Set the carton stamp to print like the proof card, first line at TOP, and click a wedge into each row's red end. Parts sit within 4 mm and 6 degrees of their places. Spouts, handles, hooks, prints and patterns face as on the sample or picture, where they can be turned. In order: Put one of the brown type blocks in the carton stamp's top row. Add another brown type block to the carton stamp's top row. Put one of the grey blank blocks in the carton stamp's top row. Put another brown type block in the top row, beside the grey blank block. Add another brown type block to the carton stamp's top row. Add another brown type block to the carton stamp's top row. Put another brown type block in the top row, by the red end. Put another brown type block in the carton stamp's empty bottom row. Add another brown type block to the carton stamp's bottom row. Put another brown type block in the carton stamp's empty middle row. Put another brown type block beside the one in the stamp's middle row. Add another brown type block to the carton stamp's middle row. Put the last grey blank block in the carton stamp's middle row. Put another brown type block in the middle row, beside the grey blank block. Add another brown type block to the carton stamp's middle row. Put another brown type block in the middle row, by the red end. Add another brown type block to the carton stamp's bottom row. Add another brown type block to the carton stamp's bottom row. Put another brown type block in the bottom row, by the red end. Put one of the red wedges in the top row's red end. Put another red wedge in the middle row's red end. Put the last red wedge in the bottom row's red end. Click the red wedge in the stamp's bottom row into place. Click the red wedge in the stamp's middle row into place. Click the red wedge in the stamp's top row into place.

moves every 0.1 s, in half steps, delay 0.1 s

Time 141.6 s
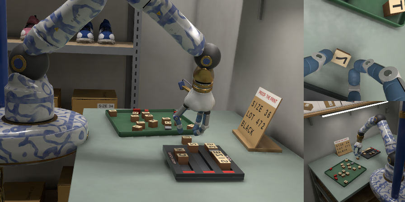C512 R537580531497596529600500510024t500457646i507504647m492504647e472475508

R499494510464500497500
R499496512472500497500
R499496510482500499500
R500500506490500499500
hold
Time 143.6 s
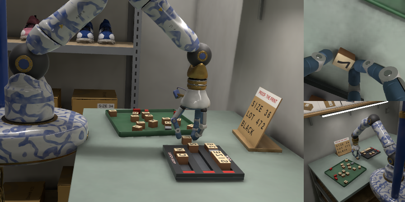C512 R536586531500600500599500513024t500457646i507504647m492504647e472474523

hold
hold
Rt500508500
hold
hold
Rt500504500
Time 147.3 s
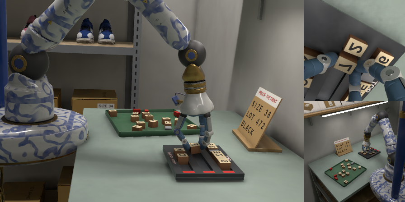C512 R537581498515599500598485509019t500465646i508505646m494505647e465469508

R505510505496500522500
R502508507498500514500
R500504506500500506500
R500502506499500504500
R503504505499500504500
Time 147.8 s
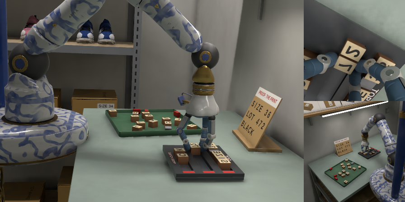C512 R538583500503600498600497509019t500465646i508505646m493505647e470474509

hold
R502502501
hold
hold
Rt500493500i499499501m500499500
Rt500488500i498499501m499499500
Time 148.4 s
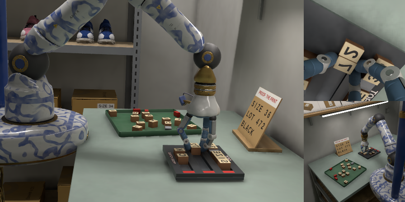C512 R538583500502600498600499509019t500465646i508504646m493505647e471475510

Rt500484500
Rt500492500m500499499
Rt500501500i500500499
Rt500506501m501500500
Rm501500500
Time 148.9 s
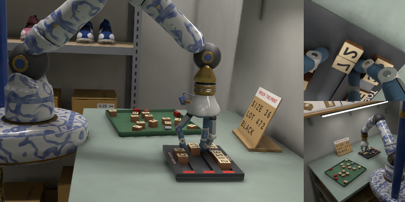C512 R538583500502600498600499509027t500451646i507504647m492504647e471475510

hold
hold
hold
R502502501
R504498501500498500500
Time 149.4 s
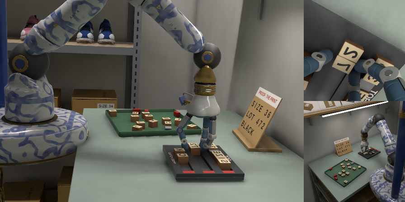C512 R538583500502600498600499509024t500456647i507504647m492504647e471475510

R502482507500496500500
R494466515500492500500
R470460544500480500500
R445464575502468501500
R430478593501454502500
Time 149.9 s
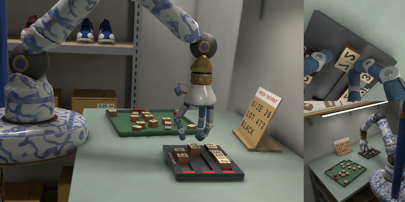C512 R534576507502600498598498521024t500456647i507504647m492504647e467470512

R426492603499444502500
R427500605499442502500
R427502607501440502500
R427504607501440502500
R425504606501440502500
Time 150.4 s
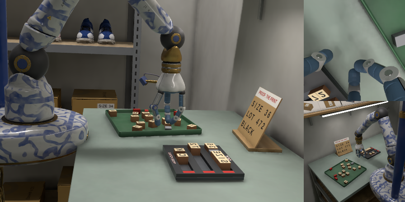C512 R514574535502600499574499567024t500456647i507504647m492504647e454460520

R425504606501440502500
R427502605501440502500
R427502607501440502500
R427504607501440502500
R427504605501440502500
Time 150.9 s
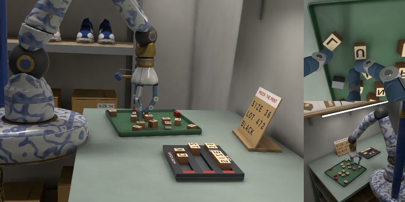C512 R494574564502600500526500597024t500456647i507504647m492504647e446457527

R427504605501440502500
R427504607501442502500
R427504605501446502500
R431508598499456502500
R440514588500468500500
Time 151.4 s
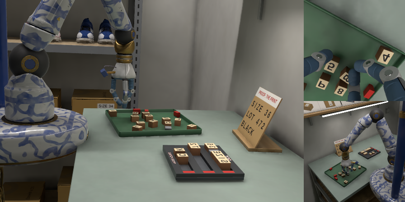C512 R474575593500600500473500596024t500456647i507504647m492504647e446458537

R456520565502480501500
R473522539502490501500
R488516515
hold
hold
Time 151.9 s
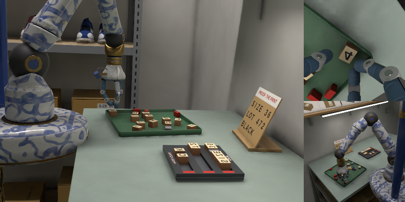C512 R465579605500600500460500592024t500456647i507504647m492504647e448463547

hold
R501516502
R501528502500502500500
R499532502
R498528499500502500500
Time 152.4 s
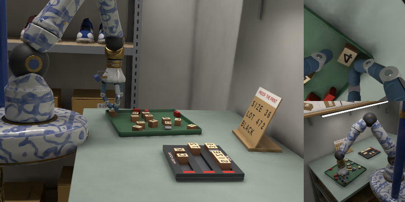C512 R465582606500600500461500592024t500456647i507504647m492504647e450464548

R498520499
R500508500
hold
hold
Rt500511500
Rt500513500
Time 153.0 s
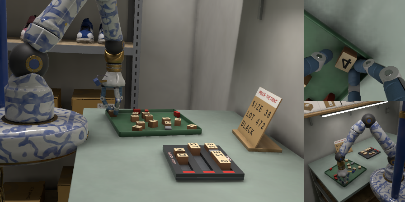C512 R465585606500600500462500592023t500458647i507504647m492504647e451465550

hold
hold
Rt500503500
Rt500505499
Rt500506498i498499499m502499499
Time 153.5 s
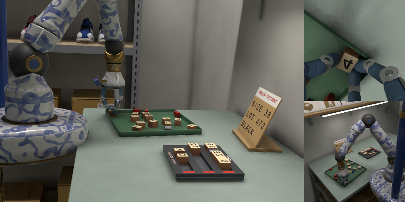C512 R465585606500600500462500592017t500468647i508504647m493504647e451465550

Rt500507497
Rt500507497m502497498
Ri497497498m502496498
Ri497495498m502494497
hold
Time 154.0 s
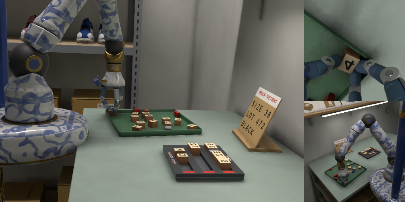C512 R465585606500600500462500592015t500471646i507505647m493505647e451465550

R500500500
R500484500
R501464496
R508450486
R518444472502502501500
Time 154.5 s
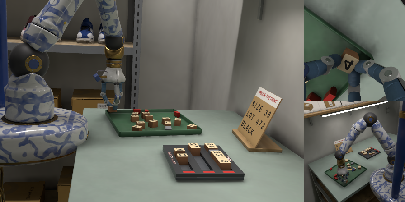C512 R466578604500600500462500592015t500470646i507505647m492504646e448462546

R536454443
R551472414501504498500
R561488400502506499500
R562498398503508497500
R562504398503508497500
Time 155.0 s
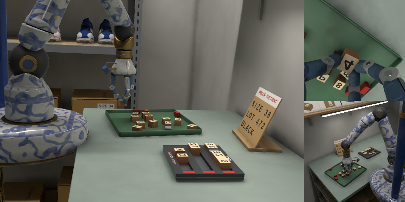C512 R477571585501600503465498594015t500470646i507505647m492504646e443456534

R562504398501508496500
R564504399501508496500
R562504398501508496500
R562504398503508495500
R560504398503508495500
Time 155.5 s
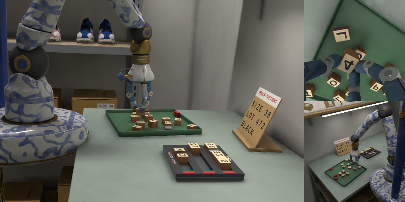C512 R495571558505600505472496596015t500470646i507505647m492504646e441455523

R562504398501508496500
R562504398501508496500
R562502398502508494500
R562502398502508494500
R562504398502508494500
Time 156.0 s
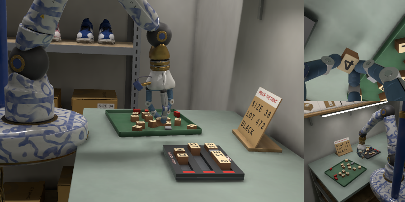C512 R512571530509599508479494598015t500470646i506504647m492504646e445457513

R562506398502508494500
R561504400501508496500
R561506400501508496500
R557510407501506496500
R550514418501504496500
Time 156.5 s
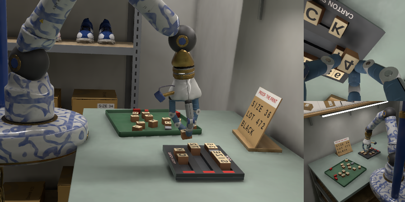C512 R529572502513599509486493599015t500470646i506504647m492504646e454463500

R536522443
R519524468499502498500
R507516487
hold
hold
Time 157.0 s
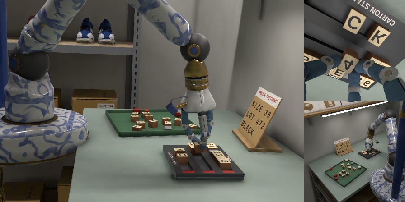C512 R536576491514599509487493599015t500470646i506504647m492504646e460470492

hold
R499516502497498503500
R499528502495496505500
R501526502497496503500
R499516502
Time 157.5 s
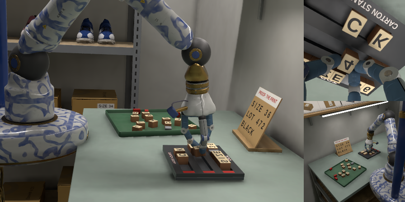C512 R536580491512599507486495599015t500470646i506504647m492504646e462471493

R496510501
R496506501
R498506499499500504500
R502508501497500510500
R505510503497500518500
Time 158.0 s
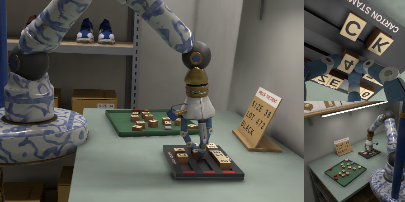C512 R535582491510599507485495599015t500470646i506504647m492504646e463472493

R507508506498500522500
R505506505497500518500
R501504504497500510500
hold
R500502500
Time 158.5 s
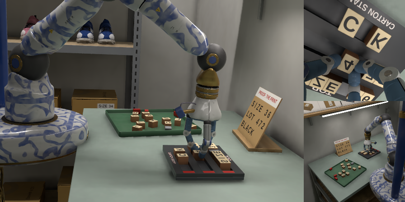C512 R536583493496600505486495599015t500470646i506504647m492504646e470478495

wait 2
Rt500490500i501499500m501500500
Rt500482500m502500501
Rt500475499i502499500
Rt500487500i500500499
Rt500501500i499500499m500500499
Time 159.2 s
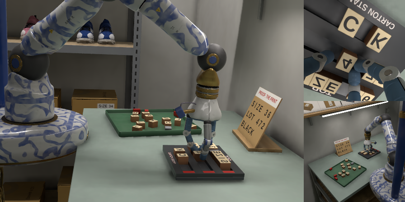C512 R536583492496600505486495599026t500455646i508504647m493504647e470478495

Rt500508501i499501500
Rt500507501
hold
Ri499500500
hold
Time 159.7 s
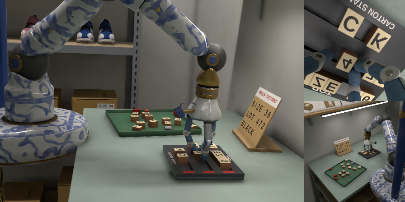C512 R536583492496600505486495599024t500457647i508504647m493504647e470478495

hold
R499502502
R499498502500498500500
R499484502500492500500
R496468507500482500500
R484462545501460498500
R471466586499440498500
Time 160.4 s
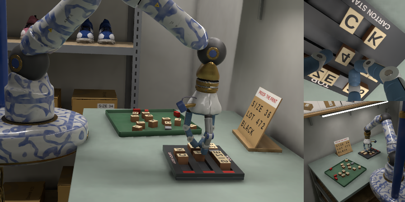C512 R535578494496600504476495597024t500457647i507504647m492504647e468476495

R463480608499430498500
R462492614499428498500
R459500617501426498500
R459504619501424498500
R460506616501426498500
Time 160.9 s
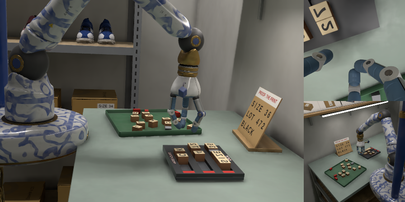C512 R525574524497600500420498561024t500457647i507504647m492504647e462467505

R460506614501428496500
R462510608503434497500
R467514595502442499500
R477522566502462501500
R486526540502482501500
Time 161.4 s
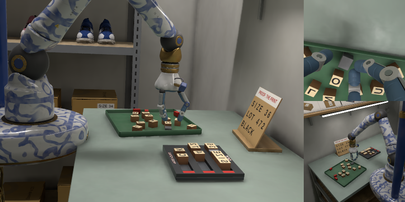C512 R515577553500600499400500503024t500457647i507504647m492504647e462466513

R494518517
hold
hold
hold
R501516498
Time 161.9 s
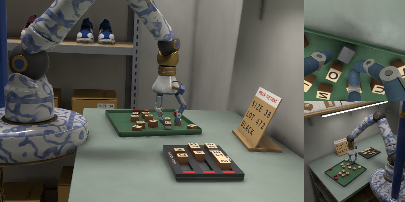C512 R513579556500600500400500499024t500457647i507504647m492504647e464468515

R501528498
R501532498
R500528500
R500518500
R500508500
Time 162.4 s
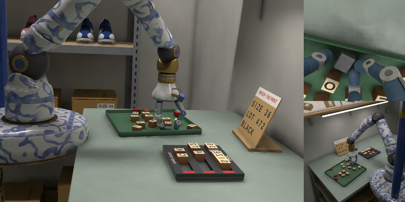C512 R513586556499600500400499499024t500457647i507504647m492504647e467470515

hold
R500502500500502500500
hold
hold
Rt500511500
Rt500513500
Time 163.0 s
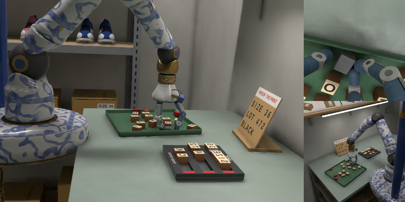C512 R514586556500600500400500500024t500457647i507504647m492504647e468470516

hold
hold
Rt500503500
Rt500504499m501499500
Rt500506498i499499499m502498500
